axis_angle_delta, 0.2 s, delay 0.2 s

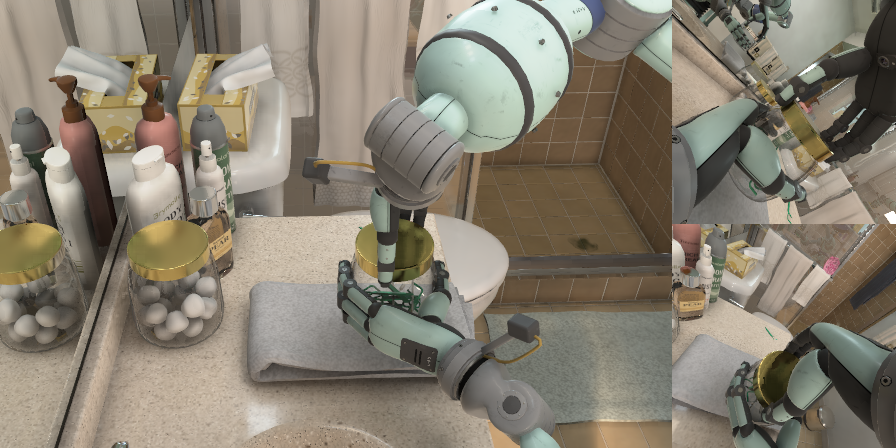R 544 -279 190, 1 -2 -100, -19 -98 2, 80, tips 17 0 125, 21 95 125, 4 96 125, -12 91 122. L 534 -297 139, -2 -100 1, -100 2 0, 89, tips 15 2 124, 21 -105 121, 4 -99 126, -12 -105 121. Camera 635 342 688, -4 -80 -60, -100 5 1

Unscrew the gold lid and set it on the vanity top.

right position: -0.2 0.3 0.1; rotation: 0.00 0.02 1.00 43.1; gripper: 6.5; thumb: 0.0 2.2 0.0; index: -0.1 -1.4 0.1; middle: 0.0 -0.7 0.0; ring: 0.0 -0.3 0.0
left position: 0.0 0.0 0.1; rotation: 0.81 -0.45 -0.37 0.1; gripper: 7.4; thumb: -0.3 -3.3 -0.2; index: -0.1 1.5 0.4; middle: 0.1 2.3 -0.1; ring: 0.2 1.2 0.2
